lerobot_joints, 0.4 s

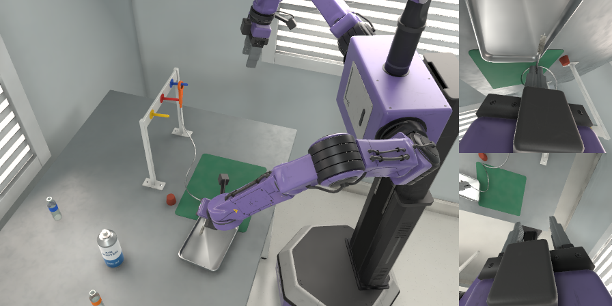R joints 133 54 82 117 75 117 -160, 415 -173 363, 21 2 -98, 7 -100 0, 56. L joints 126 24 12 97 36 -32 43, 555 171 70, 20 -56 -80, 91 -19 37, 3. Torso joints 789. Base. Camera 551 923 1131, -5 -68 -73, -100 6 1
{"right_j1.pos": 133.0, "right_j2.pos": 53.5, "right_j3.pos": 81.5, "right_j4.pos": 117.4, "right_j5.pos": 75.0, "right_j6.pos": 117.4, "right_j7.pos": -159.6, "right_grip.pos": 60, "left_j1.pos": 126.4, "left_j2.pos": 24.1, "left_j3.pos": 12.4, "left_j4.pos": 96.9, "left_j5.pos": 35.8, "left_j6.pos": -32.0, "left_j7.pos": 42.7, "left_grip.pos": 3, "t1.pos": 788.6, "forward.pos": 0.0, "left.pos": 0.0, "turn_left.pos": 0.0}

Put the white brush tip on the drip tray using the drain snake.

{"right_j1.pos": 133.0, "right_j2.pos": 53.5, "right_j3.pos": 81.5, "right_j4.pos": 117.4, "right_j5.pos": 75.0, "right_j6.pos": 117.4, "right_j7.pos": -159.6, "right_grip.pos": 60, "left_j1.pos": 128.7, "left_j2.pos": 21.4, "left_j3.pos": 13.5, "left_j4.pos": 106.5, "left_j5.pos": 38.9, "left_j6.pos": -6.5, "left_j7.pos": 42.8, "left_grip.pos": 0, "t1.pos": 788.6, "forward.pos": 0.0, "left.pos": 0.0, "turn_left.pos": 0.0}
